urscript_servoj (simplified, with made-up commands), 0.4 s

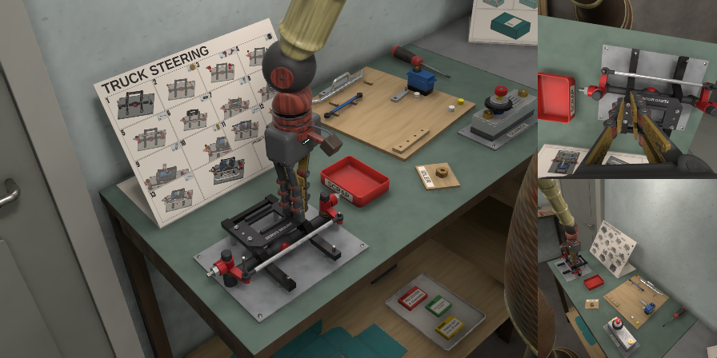R joints -39 26 41 88 0 25 23, 446 337 958, 0 -1 -100, -27 96 0, 12. Torso joints 415. Base. Camera -200 773 1621, 68 -40 -61, -55 -83 -7
servoj([-0.6817, 0.4492, 0.7221, 1.5365, -0.0046, 0.4355, 0.4098])
rq_move(231)
set_torso([0.415])
set_base([0.000, 0.000, 0.0000])

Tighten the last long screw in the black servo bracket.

servoj([-0.6787, 0.4455, 0.7239, 1.5410, -0.0053, 0.4293, 0.1251])
rq_move(241)
set_base([0.000, 0.000, 0.0002])
